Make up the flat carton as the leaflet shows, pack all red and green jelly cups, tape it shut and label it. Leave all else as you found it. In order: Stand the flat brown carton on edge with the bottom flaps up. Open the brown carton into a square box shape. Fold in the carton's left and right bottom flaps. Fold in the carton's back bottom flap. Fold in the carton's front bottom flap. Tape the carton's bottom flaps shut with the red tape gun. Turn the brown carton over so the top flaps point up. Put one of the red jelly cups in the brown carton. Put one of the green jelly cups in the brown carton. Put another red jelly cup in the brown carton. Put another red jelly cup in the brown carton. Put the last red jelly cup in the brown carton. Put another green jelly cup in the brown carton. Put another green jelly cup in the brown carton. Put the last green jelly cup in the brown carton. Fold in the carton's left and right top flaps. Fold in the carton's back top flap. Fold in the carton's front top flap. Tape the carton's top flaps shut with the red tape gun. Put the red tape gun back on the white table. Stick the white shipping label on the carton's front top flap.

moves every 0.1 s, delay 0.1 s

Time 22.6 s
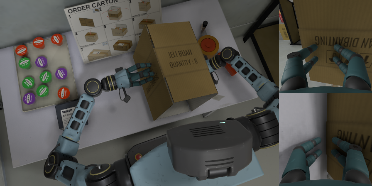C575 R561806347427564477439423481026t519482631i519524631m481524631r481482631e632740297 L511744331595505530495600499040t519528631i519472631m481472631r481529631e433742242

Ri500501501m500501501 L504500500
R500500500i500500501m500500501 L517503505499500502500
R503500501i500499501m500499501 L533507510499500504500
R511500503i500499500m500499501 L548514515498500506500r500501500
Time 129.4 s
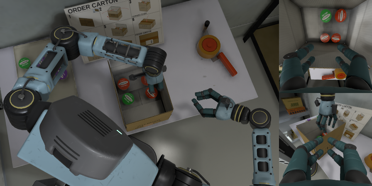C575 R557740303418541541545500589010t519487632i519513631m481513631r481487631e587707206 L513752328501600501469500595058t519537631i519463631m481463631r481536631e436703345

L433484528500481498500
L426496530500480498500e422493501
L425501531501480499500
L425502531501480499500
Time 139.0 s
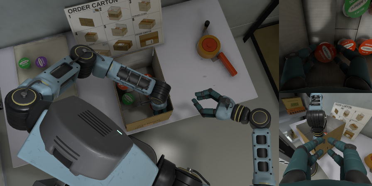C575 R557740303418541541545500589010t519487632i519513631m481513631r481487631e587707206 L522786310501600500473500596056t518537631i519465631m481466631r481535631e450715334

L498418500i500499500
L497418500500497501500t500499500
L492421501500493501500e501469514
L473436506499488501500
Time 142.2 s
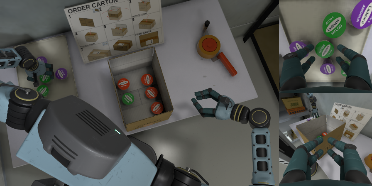C575 R556740303419541541545500589010t519487632i519513631m481513631r481487631e587707206 L389797346500600500402500479057t518537631i519463631m481464631r481537631e361679311

hold
hold
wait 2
L501499498
hold
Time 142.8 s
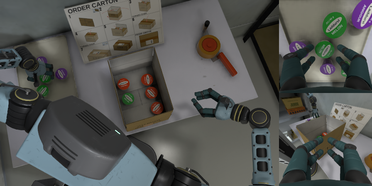C575 R556740303419541541545500589010t519487632i519513631m481513631r481487631e587707206 L389797346500600500402500478057t518537631i519463631m481463631r481537631e361680311

hold
hold
L501515498t500494500i500506500m500506500r500494500
L501527497t500497500i500502500m500502500r500498500
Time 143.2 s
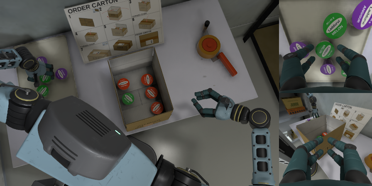C575 R556740303419541541545500589010t519487632i519513631m481513631r481487631e587707206 L390798346500600500402500478056t518536631i519464631m481464631r481536631e361680312

L501526497t500495500i500507500m500507500r500493500
Lt500496500i500504500r500496500
Lt500495500i500505500m500505500r500495500
Lt500495500i500505500m500505500r500495500
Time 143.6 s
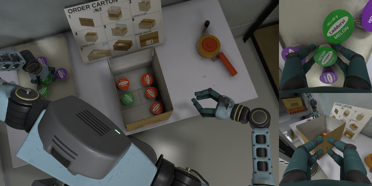C575 R556740303419541541545500589010t519487632i519513631m481513631r481487631e587707206 L390804345500600500402500478043t518529631i519470631m481470631r481530631e362685315

L500496498t500495500i500505500m500505500
L500491499t500496500i500505500r500495500
L500474500t500499500i500502500m500503499r500498500
L503456500500499500500t500496499i500506499m500508498r500493499
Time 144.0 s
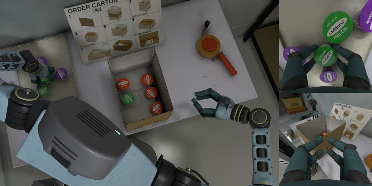C575 R556740303419541541545500589010t519487632i519513631m481513631r481487631e587707206 L390799345500600500402500478035t518526631i519474631m481473631r481528631e362682313

L516443499500493500500t500495498i500509498m500511497r500490498e489473475
L532439497500485500500t500494498i500510497m500512497r500489497
L549445496500478500500t500494499m500513497r500487497
L560452496499474500500t500495499i500508497m500514496r500486496
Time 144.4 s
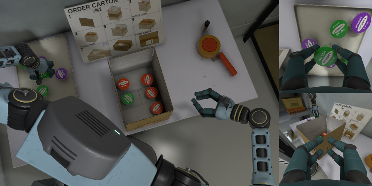C575 R556740303418541541545500589010t519487632i519513631m481513631r481487631e587707206 L399782344500600501406500465028t519523630i519478630m481474631r481526631e359674306

L566457500499472500500i500507498
L568459503500471500500t500497499i500506498m500512497r500489497
L568460507500471499500t500498499i500504499m500510497r500491498
L568461508500471499500i500503500m500509498
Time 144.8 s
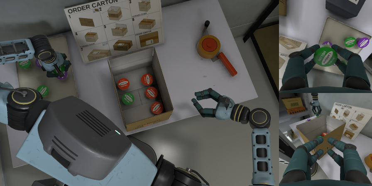C575 R556740303419541541545500589010t519487632i519513631m481513631r481487631e587707206 L421768345499600500423499436028t519523630i519478630m481475631r481526630e361679312

L569461506500472499500i500503499
L569461500500472500500t500496499i500507498m500513497r500488497
L569460493500472500500t500495499i500508498m500514496r500487497
L568461486500472500500i500508498r500486497e548519546
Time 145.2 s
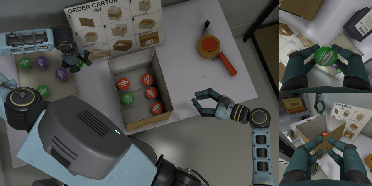C575 R556740303419541541545500589010t519487632i519513631m481513631r481487631e587707206 L445754346499600500449499414028t519522630i519478630m481475631r481526630e372688328

L569465484500471499500m500514496
L570470485501471499500m500513496
L573478489501471499500t500497500i500506499m500512497r500488497
L576485491500472499500r500489497
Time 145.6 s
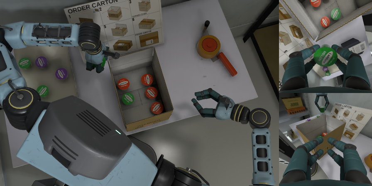C575 R557740303419541541545500589010t519487632i519513631m481513631r481487631e587707206 L469744342499600500480500402028t519522630i519479630m481475631r481526631e393694342

L576496494500472499500i500505499m500511498r500490498e579511522
L572509495500472499500t500498500i500504499m500510498r500491498e573510513
L553533496501473499500t500499500i500502499m500508498r500492498
L533555497501476499500t499500500i500501500m500507498r500494499
